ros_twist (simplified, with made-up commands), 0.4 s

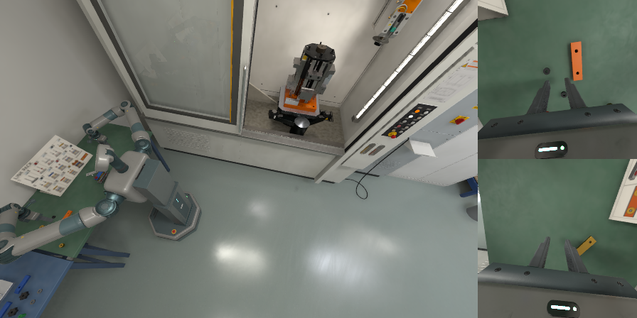R 581 -317 77, 0 0 -100, 100 0 0, 39. L 644 361 64, -1 -1 -100, -100 1 1, 39. Base. Camera -731 395 1460, 5 -52 -85, -98 -18 5

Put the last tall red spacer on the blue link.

right_twist: {linear: {x: 0.000, y: 0.000, z: 0.000}, angular: {x: 0.00, y: 0.00, z: 0.00}}
right_gripper: {position: 0.039}
left_twist: {linear: {x: 0.090, y: 0.210, z: -0.026}, angular: {x: 0.00, y: 0.00, z: 0.00}}
left_gripper: {position: 0.039}
cmd_vel: {linear: {x: 0.000, y: 0.000}, angular: {z: 0.000}}
